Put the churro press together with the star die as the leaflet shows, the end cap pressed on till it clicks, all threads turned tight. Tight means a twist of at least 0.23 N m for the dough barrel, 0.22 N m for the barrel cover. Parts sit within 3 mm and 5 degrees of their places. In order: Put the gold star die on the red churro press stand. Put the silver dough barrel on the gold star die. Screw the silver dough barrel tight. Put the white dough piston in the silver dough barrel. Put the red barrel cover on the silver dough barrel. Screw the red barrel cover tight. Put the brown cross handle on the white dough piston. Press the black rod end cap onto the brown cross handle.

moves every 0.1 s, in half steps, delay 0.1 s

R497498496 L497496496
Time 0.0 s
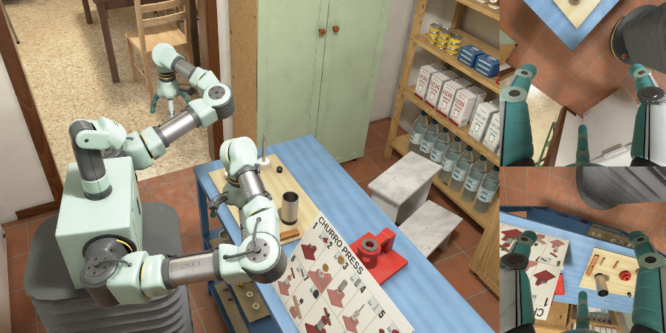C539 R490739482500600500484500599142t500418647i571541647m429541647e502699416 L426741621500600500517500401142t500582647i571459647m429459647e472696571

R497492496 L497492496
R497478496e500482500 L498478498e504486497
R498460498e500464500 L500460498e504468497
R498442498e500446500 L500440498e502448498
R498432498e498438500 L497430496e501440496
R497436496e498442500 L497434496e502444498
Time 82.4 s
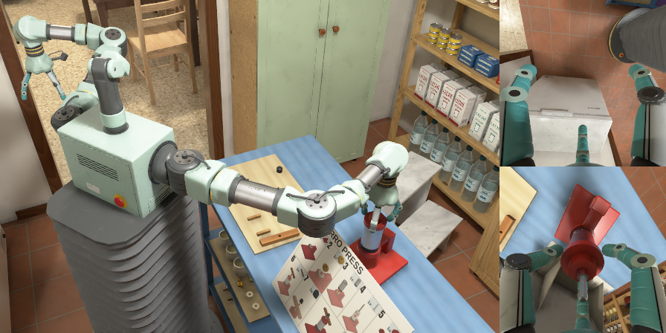C539 R590755498500600500560500420066t500459646i536520646m465520646e536703453 L312723634500600500585500448142t500582647i571459647m429459647e379678637

R498498498500534500500t500509498i488493497m512493497
R498498498500566500500t500519495i476486491m524486491
R498498498500598500500t500524492i470483487m530482486
R498496500500622500500t500522493i473485489m527484489
R498496500500634500500t500519494i476487491m523486491
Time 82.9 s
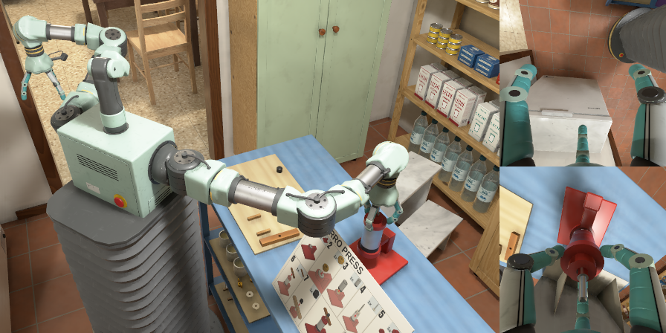C539 R590755498500600500540500409060t500461646i533519646m467519646e536703453 L312723634500600500585500448142t500582647i571459647m429459647e379678637

R498496500500638500500t500517495i478488492m521487492
R498498500500640500500t500515496i480488493m520488493
R498496500500640500500i481489494m519489494
R498496500500640500500t500514497i482489494m518489494
R498496498500638500500
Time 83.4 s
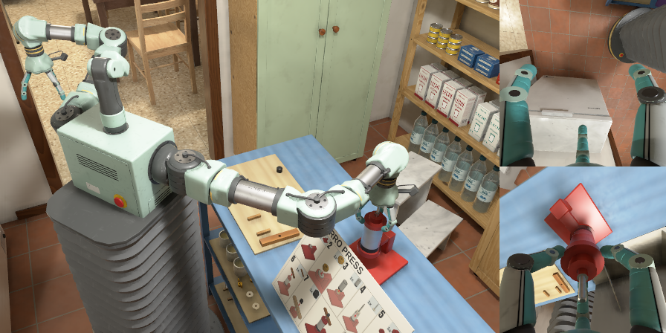C539 R590755498500600500448500414060t500462646i533519646m467519646e536703453 L312723634500600500585500448142t500582647i571459647m429459647e379678637

R498498498500640500500t500513497i483489494
R498498498500640500500m517489495
R500498498500640500500i483490495
R500496498500640500500
R500498498500640500500
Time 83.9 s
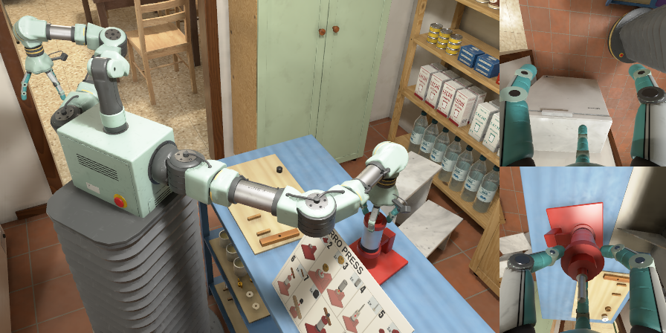C539 R590755498500600500400500497061t500462646i533519646m467519646e536703453 L312723634500600500585500448142t500582647i571459647m429459647e379678637

R498498498500640500500
R498498498500640500500t500511497i484490495m515489495
R498498498500640500500
R498498498500640500500
R498496498500640500500i484491495
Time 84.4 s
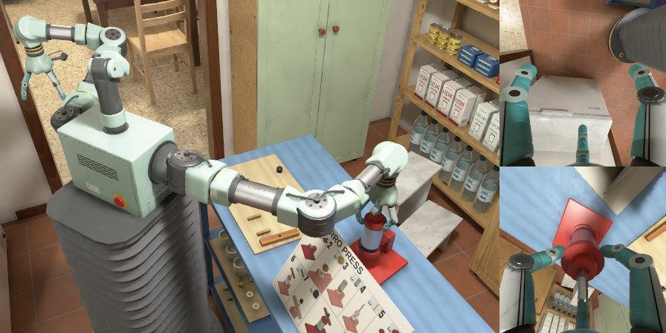C539 R590755498500600500452500588061t500461646i534519646m467519646e536703453 L312723634500600500585500448142t500582647i571459647m429459647e379678637

R498496498500638500500
R498498498502638500500
R498498498502640500500
R498496498502628500500
R498496498500606500500
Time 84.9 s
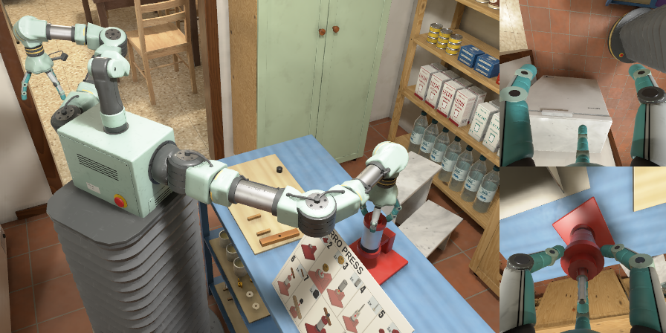C539 R590755498500600500539500592061t500461646i534519646m468519646e536703453 L312723634500600500585500448142t500582647i571459647m429459647e379678637

R498496498500574500500
R498496498500542500500
hold
hold
hold
